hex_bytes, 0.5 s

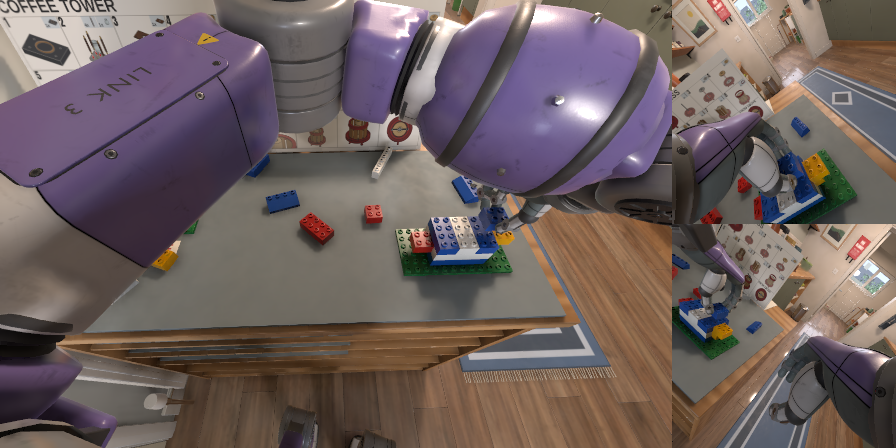R 465 274 174, 0 100 0, -23 0 97, 40, tips 15 19 124, 23 74 125, 6 75 125, -10 40 66. L 247 318 240, 0 100 0, 3 0 -100, 26, tips 15 -26 124, 24 -67 125, 6 -68 125, -10 -42 56. Base. Head 15 55. Camera 435, 0 82 57, 100 0 0

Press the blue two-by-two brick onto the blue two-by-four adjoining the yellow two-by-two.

8008008008008008009448008008008008008008008008008008008007ED8038748007FF7E2E07800800800800800800800800800800800800800800800800800
